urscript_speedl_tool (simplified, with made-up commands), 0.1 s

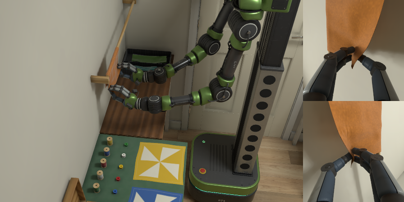R -176 1213 1599, -85 -53 -1, 53 -85 1, 0, tips 0 -9 146, 12 5 147, -12 5 147. L -202 1205 1403, -83 -53 19, -52 85 12, 0, tips 0 9 146, 12 -5 147, -12 -8 147. Base. Camera 1506, 0 68 74, 100 0 0

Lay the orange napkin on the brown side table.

right: speedl(in_tool([0.000, 0.000, 0.000, 0.00, 0.00, 0.00]), a=5)
right: rq_move(255)
right: set_thumb([0.000, 0.014, 0.001])
right: set_index([0.000, 0.000, 0.000])
right: set_middle([0.000, 0.000, 0.000])
left: speedl(in_tool([0.000, 0.000, 0.000, 0.00, 0.00, 0.00]), a=5)
left: rq_move(254)
left: set_thumb([0.000, -0.013, 0.001])
left: set_index([0.000, 0.000, 0.000])
left: set_middle([0.000, 0.016, 0.001])
set_base([0.000, 0.000, 0.00])
